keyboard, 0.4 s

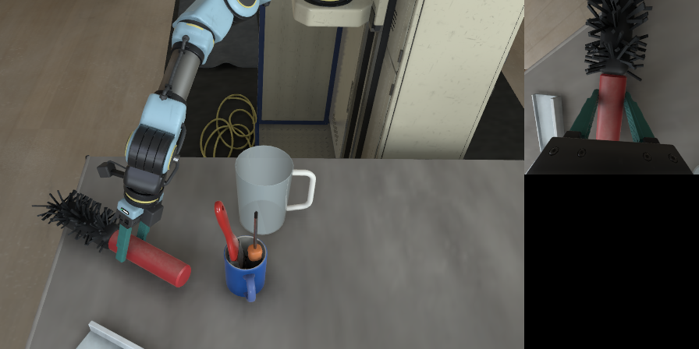R -233 821 601, -26 96 -12, 50 24 83, 44. Camera 866, 2 71 70, 100 -3 0

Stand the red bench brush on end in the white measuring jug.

> d3 r78 w1 k2 j1 x9
